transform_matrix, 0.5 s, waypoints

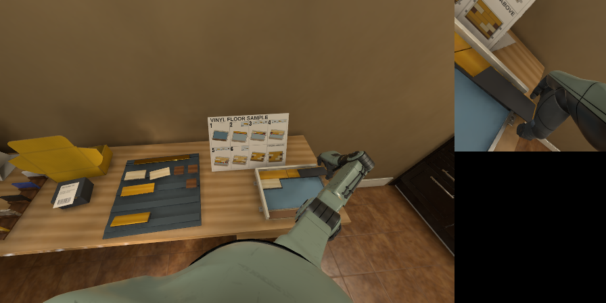R 796 -243 898, 8 -13 -99, 87 50 0, 47, tips 19 11 149, 19 100 150, 8 53 90, -14 48 79. Base. Head 23 49. Camera 102 30 1655, 61 26 -75, 39 -92 0
matrix: -0.492 0.868 0.076 0.796 0.858 0.497 -0.129 -0.243 -0.150 0.002 -0.989 0.898; gripper: 0.047; thumb: 0.019 0.011 0.149; index: 0.019 0.100 0.150; middle: 0.008 0.053 0.090; ring: -0.014 0.048 0.079
base: 0.000 0.000 0.000
head: 0.398 0.848

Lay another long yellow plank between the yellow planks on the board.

matrix: -0.491 0.868 0.077 0.797 0.858 0.497 -0.129 -0.241 -0.151 0.003 -0.989 0.898; gripper: 0.035; thumb: 0.020 0.021 0.149; index: 0.020 0.093 0.150; middle: 0.008 0.052 0.090; ring: -0.014 0.048 0.080
